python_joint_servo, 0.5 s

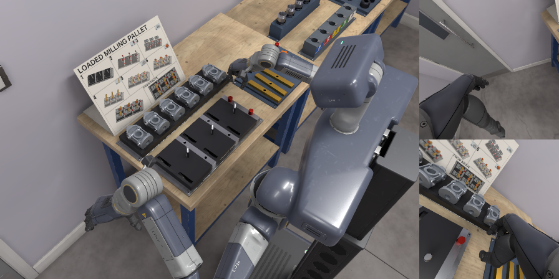R joints 76 55 -80 105 38 -74 31, 497 -340 85, 0 0 -100, 98 -18 0, 26, tips 15 18 124, 16 74 126, 7 44 69, -10 40 61, -22 40 54. L joints 87 87 -60 107 72 -97 31, 403 439 271, -13 7 -99, -93 -35 10, 96, tips 15 12 123, 21 -106 124, 4 -106 125, -13 -107 122, -28 -104 102. Torso joints 615. Base. Camera -4 662 1215, 31 -50 -81, -83 -56 3
right.servo_j([1.323, 0.963, -1.399, 1.828, 0.664, -1.299, 0.549])
right.gripper.move(0.026)
right.move_thumb(0.015, 0.018, 0.124)
right.move_index(0.016, 0.074, 0.126)
right.move_middle(0.007, 0.044, 0.069)
right.move_ring(-0.010, 0.040, 0.061)
right.move_little(-0.022, 0.040, 0.054)
left.servo_j([1.516, 1.513, -1.049, 1.863, 1.251, -1.700, 0.535])
left.gripper.move(0.096)
left.move_thumb(0.015, 0.012, 0.123)
left.move_index(0.021, -0.106, 0.124)
left.move_middle(0.004, -0.106, 0.125)
left.move_ring(-0.013, -0.107, 0.122)
left.move_little(-0.028, -0.104, 0.102)
torso.move(0.615)
base.move(0.000, 0.000, 0.000)

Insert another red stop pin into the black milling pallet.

right.servo_j([1.390, 1.046, -1.298, 1.584, 0.760, -1.227, 0.447])
right.gripper.move(0.025)
right.move_thumb(0.015, 0.019, 0.124)
right.move_index(0.016, 0.075, 0.126)
right.move_middle(0.007, 0.043, 0.074)
right.move_ring(-0.010, 0.040, 0.066)
right.move_little(-0.022, 0.040, 0.058)
left.servo_j([1.516, 1.512, -1.050, 1.864, 1.250, -1.699, 0.535])
